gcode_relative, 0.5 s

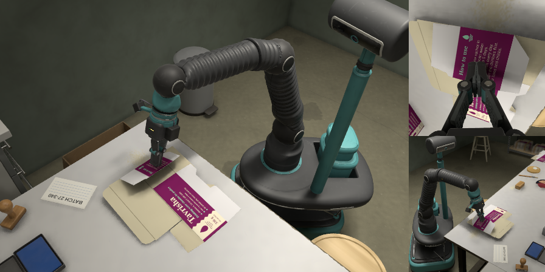R 518 385 826, 20 25 -95, -61 -72 -32, 0. Camera 386 1005 1559, 0 -70 -72, -100 -1 0

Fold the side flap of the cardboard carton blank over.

G91 G1 X-18.7 Y19.3 Z-28.4 A-3.7 B-2.1 C-3.6 S0.1
